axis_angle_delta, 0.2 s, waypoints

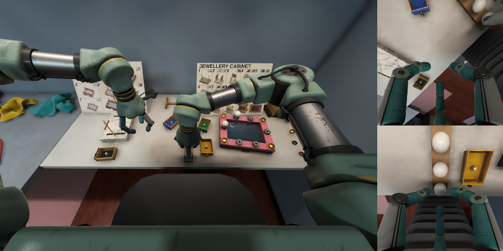R 378 1 888, 0 -1 -100, -49 -87 1, 43, tips 0 -29 147, 26 15 147, -26 15 147. L 423 193 987, 0 0 -100, -35 -94 0, 46, tips 0 31 146, 26 -15 146, -27 -15 146. Base. Head 0 50. Camera 103 1 1379, 64 0 -77, 0 -100 0

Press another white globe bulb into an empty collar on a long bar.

right position: 0.0 0.0 0.0; gripper: 4.4; thumb: 0.0 0.0 0.0; index: 0.0 -0.1 0.0; middle: 0.0 0.0 0.0
left position: 0.0 -0.1 0.1; rotation: 0.98 -0.18 -0.08 0.1; gripper: 4.6; thumb: 0.0 -0.1 0.0; index: 0.1 -0.1 0.0; middle: 0.0 0.0 0.0
base: 0.0 0.0 0.0
head: -0.2 0.0
